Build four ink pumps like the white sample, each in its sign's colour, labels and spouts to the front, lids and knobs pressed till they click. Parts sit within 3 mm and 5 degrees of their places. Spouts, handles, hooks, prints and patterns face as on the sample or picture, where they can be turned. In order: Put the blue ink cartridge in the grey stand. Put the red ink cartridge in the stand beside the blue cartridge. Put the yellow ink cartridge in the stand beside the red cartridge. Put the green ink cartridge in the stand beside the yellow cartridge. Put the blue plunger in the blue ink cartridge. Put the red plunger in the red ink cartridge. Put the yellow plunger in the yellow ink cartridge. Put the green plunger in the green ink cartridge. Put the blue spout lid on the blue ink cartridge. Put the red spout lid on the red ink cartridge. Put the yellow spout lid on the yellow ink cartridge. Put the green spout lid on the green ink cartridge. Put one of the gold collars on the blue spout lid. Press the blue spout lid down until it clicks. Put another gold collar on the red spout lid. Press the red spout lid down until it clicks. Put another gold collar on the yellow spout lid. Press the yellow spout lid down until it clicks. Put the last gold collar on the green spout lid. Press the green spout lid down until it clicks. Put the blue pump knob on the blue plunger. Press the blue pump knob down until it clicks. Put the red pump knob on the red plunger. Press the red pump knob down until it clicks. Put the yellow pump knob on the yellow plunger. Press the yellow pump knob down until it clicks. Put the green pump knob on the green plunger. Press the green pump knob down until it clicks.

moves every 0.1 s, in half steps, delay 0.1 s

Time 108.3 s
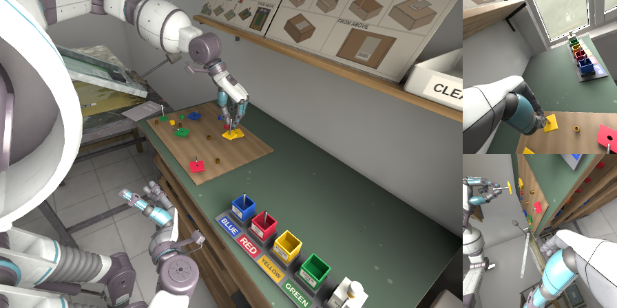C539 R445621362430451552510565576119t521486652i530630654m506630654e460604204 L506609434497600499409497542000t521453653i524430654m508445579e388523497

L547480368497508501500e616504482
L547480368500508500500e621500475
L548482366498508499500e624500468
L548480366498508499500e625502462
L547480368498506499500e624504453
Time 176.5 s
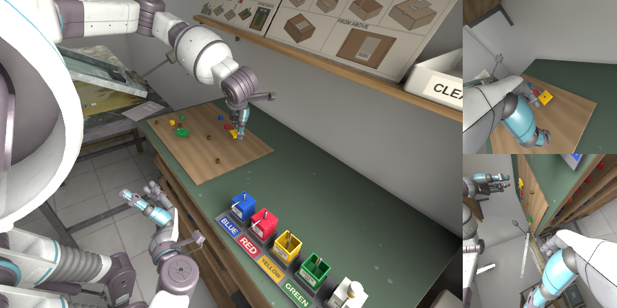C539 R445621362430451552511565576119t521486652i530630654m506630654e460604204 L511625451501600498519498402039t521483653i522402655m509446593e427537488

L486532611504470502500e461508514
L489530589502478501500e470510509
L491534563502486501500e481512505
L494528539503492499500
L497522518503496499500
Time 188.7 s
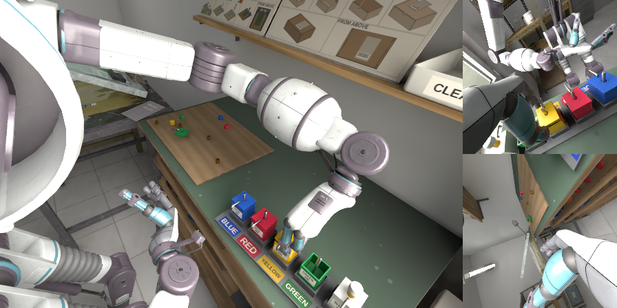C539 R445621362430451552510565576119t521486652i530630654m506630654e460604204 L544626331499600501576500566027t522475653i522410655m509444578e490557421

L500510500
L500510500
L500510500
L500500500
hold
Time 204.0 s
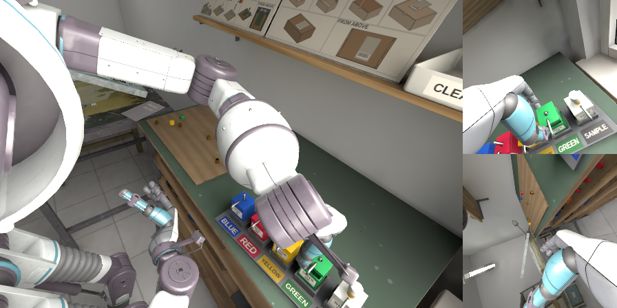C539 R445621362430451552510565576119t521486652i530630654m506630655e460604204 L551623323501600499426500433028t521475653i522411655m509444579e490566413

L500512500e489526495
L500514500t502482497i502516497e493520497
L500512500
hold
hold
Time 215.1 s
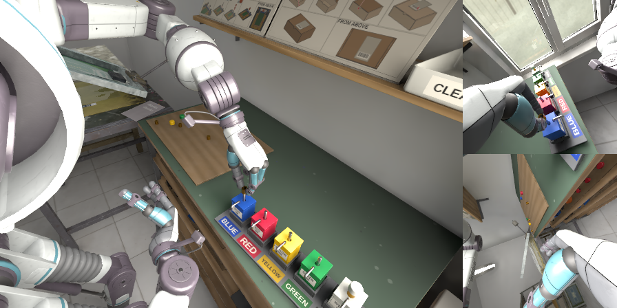C539 R445621362430451552510565576119t521486652i530630654m506630654e460604204 L515615365503600498428503569001t521458653i524428655m509445579e440538482

L500512500
L500512500
L500512500
L500514500
L500512500
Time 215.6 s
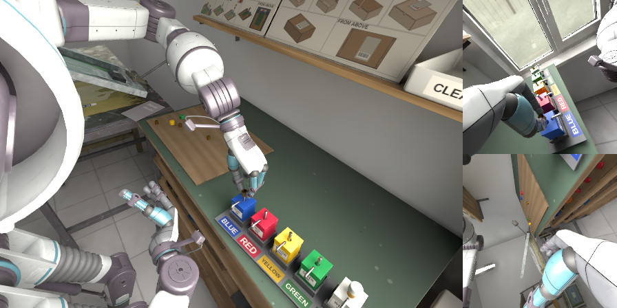C539 R445621362430451552510565576119t521486652i530630654m506630655e460604204 L515619365503600498428503569001t521458653i524428655m509445579e439541482

L500512500
L500512500e503500497
L500512500e503500497
L502510501
L500514500
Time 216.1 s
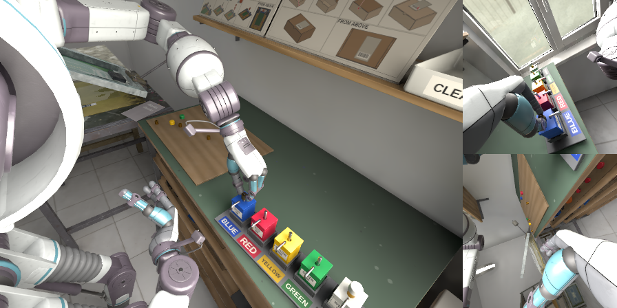C539 R445621362430451552510565576119t521486652i530630654m506630655e460604204 L515622365503600498428503569001t521458653i524428655m509445579e440542481

L500514500
L500510500
hold
hold
L498504499
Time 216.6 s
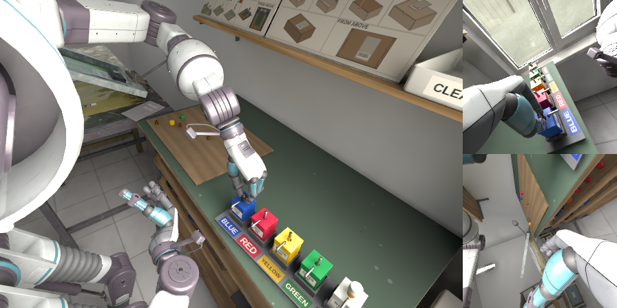C539 R445621362430451552510565576119t521486652i530630654m506630655e460604204 L515624365503600498428503569001t521458653i524428655m509445579e440544481

L500508500
L500512500
L500516500
L500520500
L500522500
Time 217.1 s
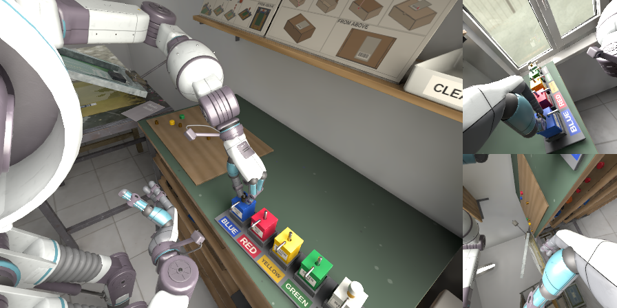C539 R445621362430451552511565576119t521486652i530630654m506630655e460604204 L515624365503600498428504569001t521458653i524428655m509445579e440544481

L500526500
L500532500
L502536501
L502540501
L502502501500500500500
hold
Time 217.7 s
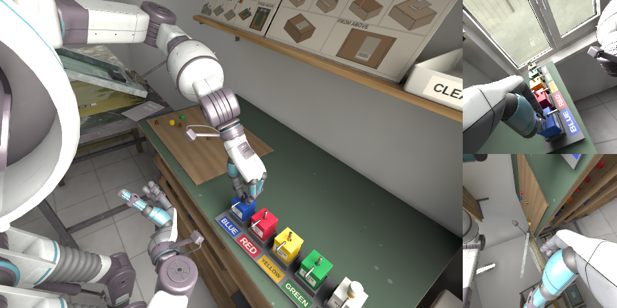C539 R444621362430451552511565576119t521486652i530630654m506630654e460604204 L515624365502600498428503569001t521457653i524428655m509445579e440544481

hold
hold
hold
hold
L500502500
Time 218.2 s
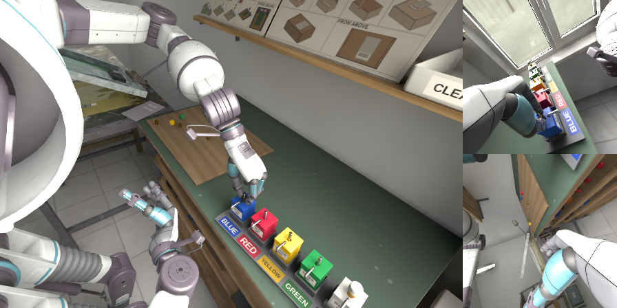C539 R445621362430451552511565576119t521486652i530630654m506630655e460604204 L515624365502600498428503569001t521458653i524428655m509445579e440545481

L500500500
R500502500
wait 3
Lt501496499i501505499
Lt500499500i500501500
Lt500501500i500499500
hold
Lt500501500i500499500
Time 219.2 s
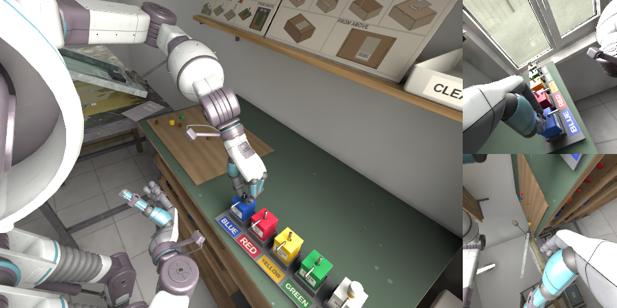C539 R445621362430451552510565576119t521486652i530630654m506630654e460604204 L515624365503600498428503569003t521459653i524427655m509445579e440545481

Lt500501500i500499500
Lt500505500i499495500m500500501
Lt500507500i499493500m500501506
Lt500507500i499495500m500501505
Lt501505500m500500509
Lt501501500m500500507
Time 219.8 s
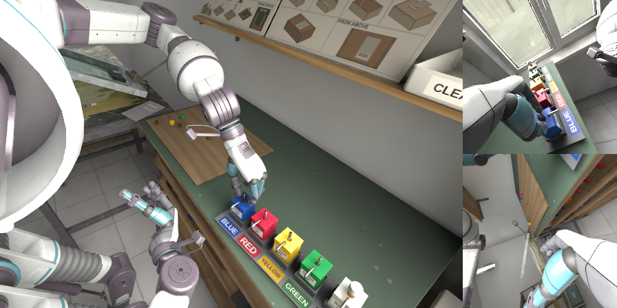C539 R445621362430451552510565576119t521486652i530630654m506630654e460604204 L515624365502600498428503569013t521466653i523420655m509446584e440545481

Lt500499500m499500506
L500492500t500498500
L500482500m500500503
L499462502
L499444502e499458508
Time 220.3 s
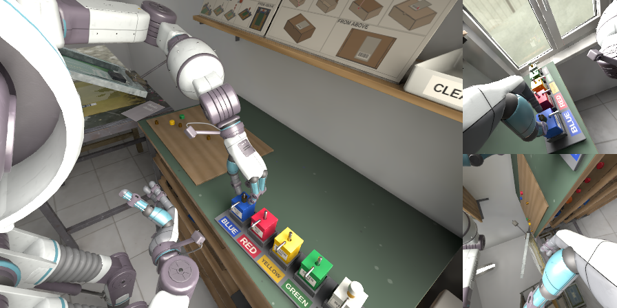C539 R445621362430451552510565576119t521486652i530630654m506630655e460604204 L515622365503600498428503569012t522465653i523419655m509446592e440544481

L495436517500496500500e487450514
L487444540500494500500
L474466572499490502500
L465480603499488502500
L459498624499484502500e373476548
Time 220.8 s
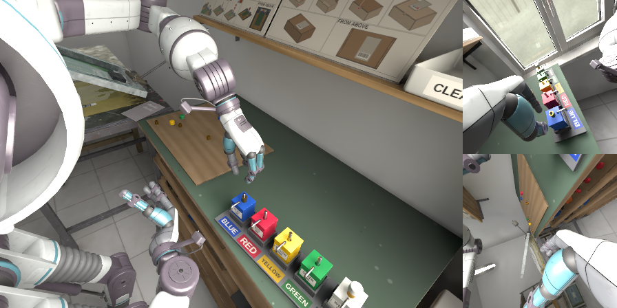C539 R445621362430451552510565576119t521486652i530630654m506630654e460604204 L511609377503600499424503565012t522465653i523419655m509446593e427533489

L456512634499482502500e365480541
L455522633501480503500e364486534
L456526634501480503500e366492524
L457526632501480503500e372494515
L457526634502478501500e378494507
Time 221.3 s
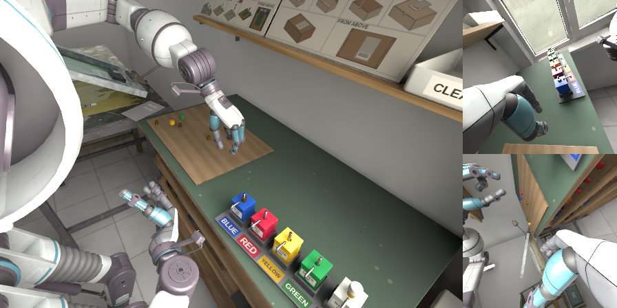C539 R445621362430451552511565576119t521486652i530630654m506630655e460604204 L500614411502600498414502551012t522465653i523419655m509446593e392530496

L455530631502478501500e384494503
L457530634502478501500e390494497
L457530632501480503500e399498492
L457536632501480503500e411498489
L459544624501482503500e427500489
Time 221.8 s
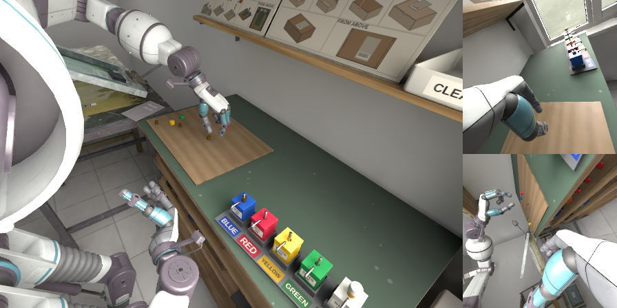C539 R445621362430451552511565576119t521486652i530630654m506630655e460604204 L490620441501600499407501537012t522465653i523419655m509446593e370529496

L463550613502484501500e444502489
L471552590502488501500
L479552565502490501500
L488548538502494501500
L494536519502496501500
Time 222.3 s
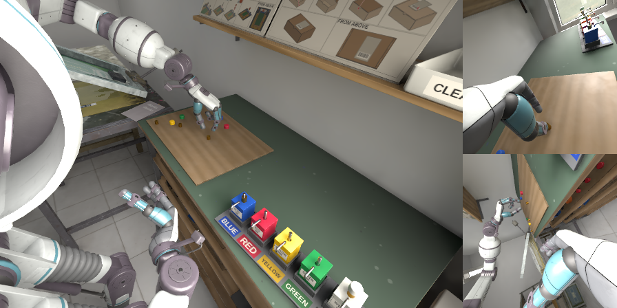C539 R445621362430451552511565576119t521486652i530630654m506630654e460604204 L482633464500600499403501525012t522465653i523419655m509446593e357530494

L498522506
L500510500
hold
hold
hold
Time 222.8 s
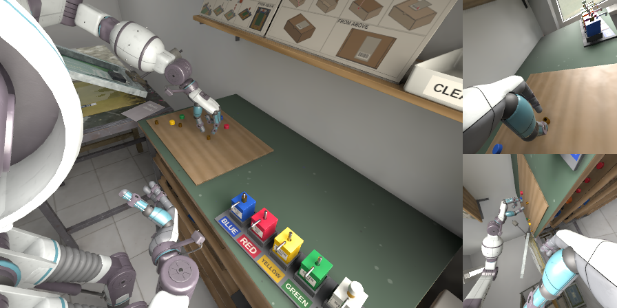C539 R445621362430451552510565576119t521486652i530630654m506630655e460604204 L482637465500600500403500524012t522465653i523419655m509446593e358532494

L503508499
L503516499
L503528499
L500530500
L500526500
L499516502
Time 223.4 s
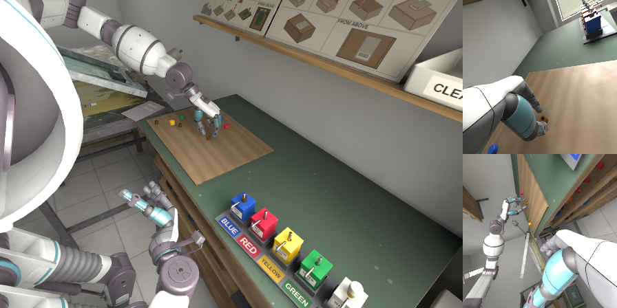C539 R445621362430451552510565576119t521486652i530630654m506630654e460604204 L482642465500600500403500524012t522465653i523419655m509446593e360534494

L500508500
hold
hold
hold
Lt500497500i501504500
Lt500495500i501505500
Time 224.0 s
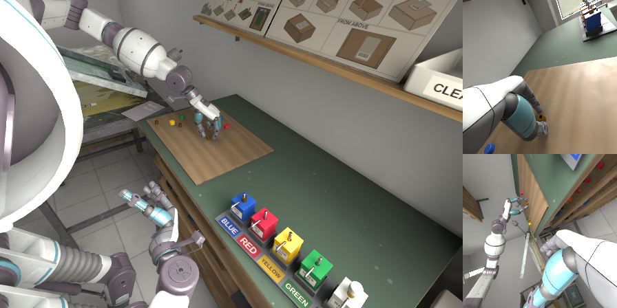C539 R445621362430451552510565576119t521486652i530630654m506630655e460604204 L482644465500600500403500524012t522465653i523420655m509446593e360534494

Li501505500
Lt499496500i500505500
Lt499496500i500505500
Lt500496500i501505500
Lt500499500i500502500
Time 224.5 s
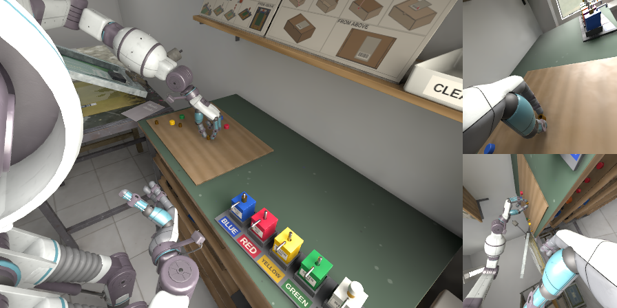C539 R445621362430451552510565576119t521486652i530630654m506630654e460604204 L482644465500600500403500524003t521459653i524427655m509446593e360534494

Lt501496498i501504498m500500499
Lt501492497i501508497m500501496
Lt501490497i501509497
L500494500t501491498m500500496
L500484500m500500496
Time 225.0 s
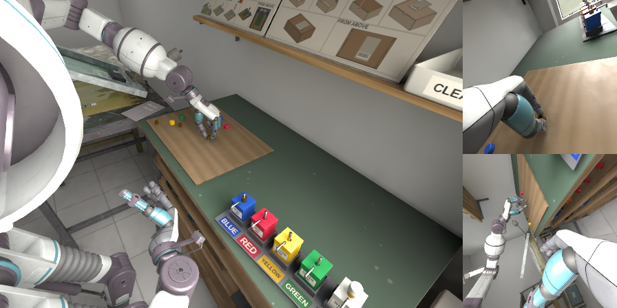C539 R445621362430451552510565576119t521486652i530630654m506630655e460604204 L482644465500600500403500524001t521458653i524428655m509447590e360534494

L503470493m500500496e496486500
L509460478501502498500m500500496e499482502
L520454452500506500500
L531454422500508500500m500500496
L543452399500512500500
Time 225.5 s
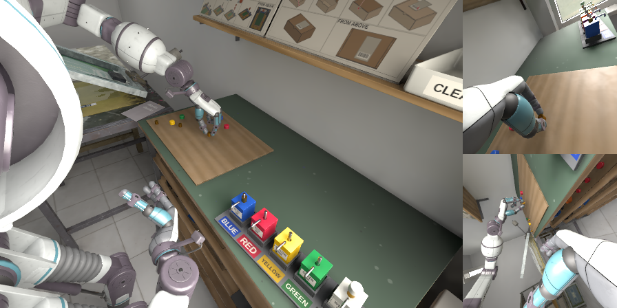C539 R445621362430451552510565576119t521486652i530630654m506630655e460604204 L484636461501600500403501526001t521458653i524428655m509446584e360532494

L546456385500514500500t502492498m500500496
L549458379498516499500e583500509
L550460378498516499500
L550462378498516499500m500498499
L549464375498518499500e607508498
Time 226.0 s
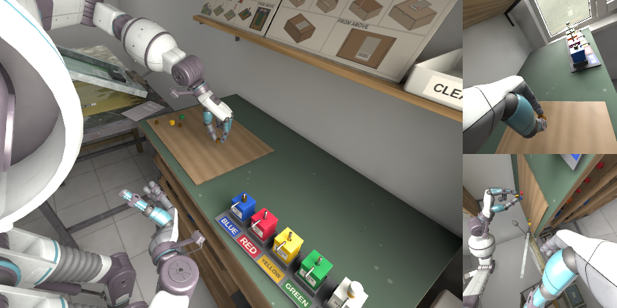C539 R445621362430451552510565576119t521486652i530630654m506630655e460604204 L496624430501600500408501538001t521458653i524428655m509446580e382533497

L549464375498518499500e616504493
L550464376500520500500e619500490
L550466378501518498500e623502481
L550464378499518497500e624500474
L548464377498518499500e625498466
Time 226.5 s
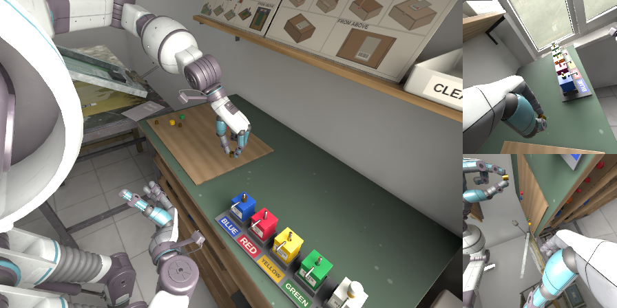C539 R445621362430451552510565576119t521486652i530630654m506630655e460604204 L508616402501600500414501551002t521458653i524428655m509444579e407533494

L549464375498518499500e628498459
L550466376499518497500e628496450
L550474376498516499500e624500442
L547480383499514497500e613502439
L543492392499512497500
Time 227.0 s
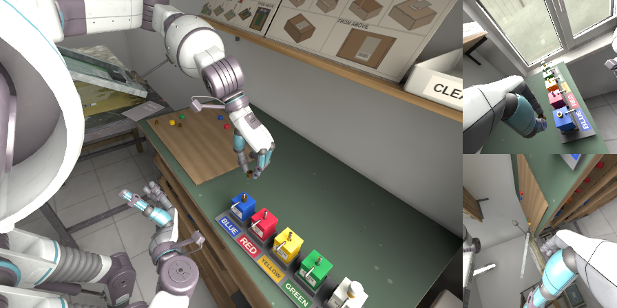C539 R445621362430451552510564576119t521486652i530630654m506630654e460604204 L520608371501600499423502564002t521458653i524428655m509444579e439532483

L533510412500508500500
L525522437500506500500
L516530463499504497500
L507530483
L502520496
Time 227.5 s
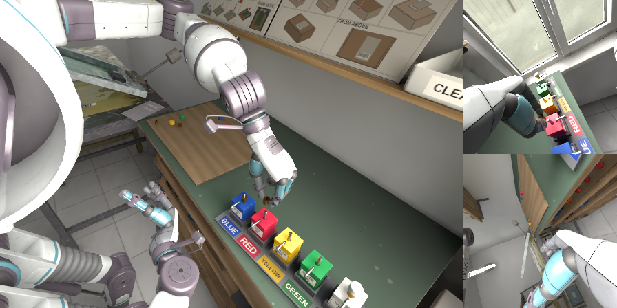C539 R445621362430451552510565576119t521486652i530630654m506630655e460604204 L528611350502600499428502569002t521458653i524428655m509444579e458538470

hold
hold
hold
hold
L500504500
L498506499498500499500
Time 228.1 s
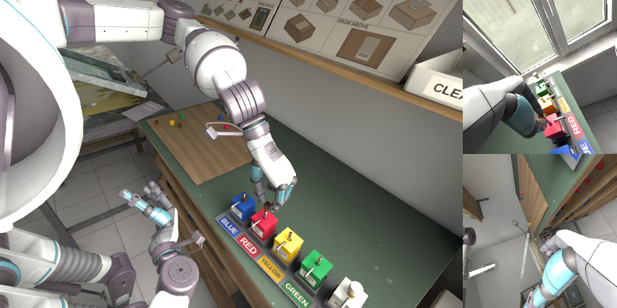C539 R445621362430451552510565576119t521486652i530630654m506630654e460604204 L528613350502600498428503569002t521458653i524428655m509444579e457539470

L498510499
L500508500498500499500
L501510498e503498499
L501512498e503500497
L500512500e501506498
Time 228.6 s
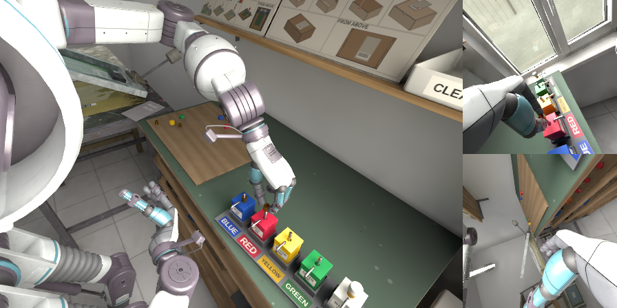C539 R445621362430451552510565576119t521486652i530630654m506630654e460604204 L528615350503600497428504569002t521458653i524428655m509444579e457541470

L500514500
L499512502
L500512500
L500512500
L500512500
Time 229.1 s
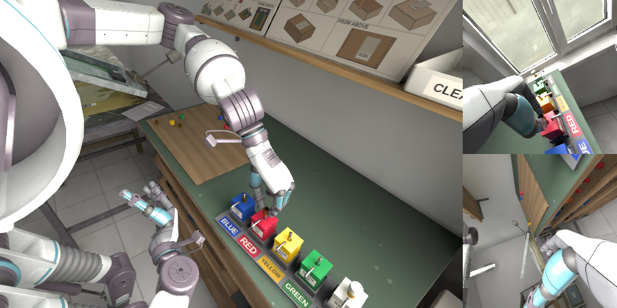C539 R445621362430451552510565576119t521486652i530630654m506630654e460604204 L528619350503600497428504569002t521458653i524428655m509444579e457543470

L500512500
L500512500
L500514500
L500512500
L500512500
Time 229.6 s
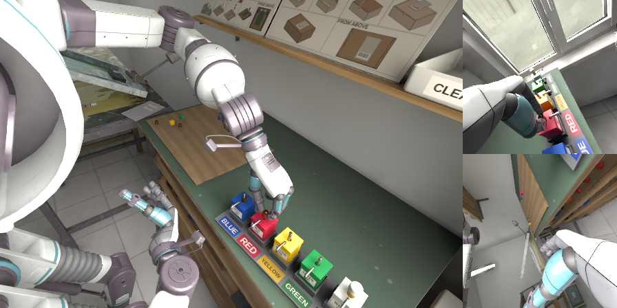C539 R445621362430451552510565576119t521486652i530630654m506630654e460604204 L528621350503600497428504569002t521458653i524428655m509444579e456545470

L500510500
L500508500
hold
hold
hold
